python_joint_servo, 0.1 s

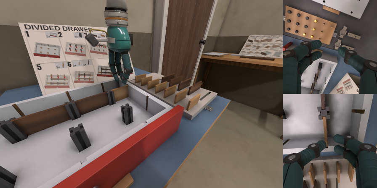R joints 100 55 -88 98 95 -75 54, 492 -144 72, 5 0 -100, 99 16 5, 13, tips 0 -16 145, 12 15 146, -12 15 146. L joints 107 97 -80 110 -69 95 61, 393 367 234, 0 -1 -100, 91 41 0, 31, tips 0 25 145, 12 -23 147, -12 -23 147. Torso joints 472. Base. Head -30 30. Camera 186 -45 188, 75 -44 -50, -50 -86 0
right.servo_j([1.740, 0.965, -1.534, 1.713, 1.657, -1.312, 0.944])
right.gripper.move(0.013)
right.move_thumb(0.000, -0.016, 0.145)
right.move_index(0.012, 0.015, 0.146)
right.move_middle(-0.012, 0.015, 0.146)
left.servo_j([1.873, 1.694, -1.403, 1.928, -1.202, 1.652, 1.069])
left.gripper.move(0.031)
left.move_thumb(0.000, 0.025, 0.145)
left.move_index(0.012, -0.023, 0.147)
left.move_middle(-0.012, -0.023, 0.147)
torso.move(0.472)
base.move(0.000, 0.000, 0.000)
head.move(-0.528, 0.524)

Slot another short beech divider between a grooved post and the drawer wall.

right.servo_j([1.730, 1.007, -1.513, 1.608, 1.696, -1.350, 0.792])
right.gripper.move(0.016)
right.move_thumb(0.000, -0.017, 0.146)
right.move_index(0.012, 0.016, 0.146)
right.move_middle(-0.012, 0.016, 0.146)
left.move_index(0.012, -0.024, 0.147)
left.move_middle(-0.012, -0.024, 0.147)
head.move(-0.526, 0.524)
